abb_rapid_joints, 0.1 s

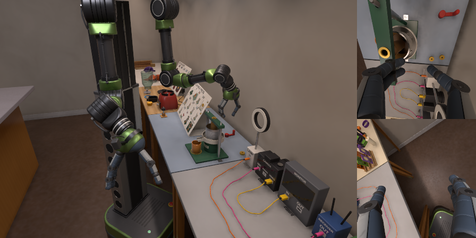R joints 46 -4 116 40 -69 101, 461 -519 309, 36 -36 -86, -89 -42 -19, 126, tips 0 -75 146, 12 74 147, -12 74 147. L joints -5 -2 110 -27 -83 -132, 487 226 242, -3 -6 -100, 70 71 -6, 45, tips 0 31 145, 12 -31 147, -12 -31 146. Torso joints 833. Base. Camera 833 -878 745, -47 77 -43, 86 52 0
T_ROB_R: MoveAbsJ [46.0,-4.3,115.7,40.1,-69.3,100.6], vmax, fine, tool0;
T_ROB_R: g_MoveTo 126.1;
T_ROB_R: Set_thumb [0.0,-74.9,145.6];
T_ROB_R: Set_index [11.5,73.6,146.7];
T_ROB_R: Set_middle [-11.5,73.6,146.7];
T_ROB_L: MoveAbsJ [-4.9,-1.8,109.9,-26.6,-82.8,-132.0], vmax, fine, tool0;
T_ROB_L: g_MoveTo 45.0;
T_ROB_L: Set_thumb [0.0,31.0,145.2];
T_ROB_L: Set_index [11.5,-31.4,146.5];
T_ROB_L: Set_middle [-11.5,-30.9,146.4];
Set_torso [833.4];
Set_base [0.0,0.0,0.0];

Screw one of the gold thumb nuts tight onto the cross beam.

T_ROB_R: MoveAbsJ [46.2,-4.4,115.9,40.1,-69.4,100.5], vmax, fine, tool0;
T_ROB_L: MoveAbsJ [-0.2,3.1,98.2,-22.6,-69.7,-140.7], vmax, fine, tool0;
T_ROB_L: g_MoveTo 48.4;
T_ROB_L: Set_thumb [0.0,33.4,145.2];
T_ROB_L: Set_index [11.5,-32.5,146.4];
T_ROB_L: Set_middle [-11.5,-31.8,146.3];
Set_base [0.2,0.1,0.0];
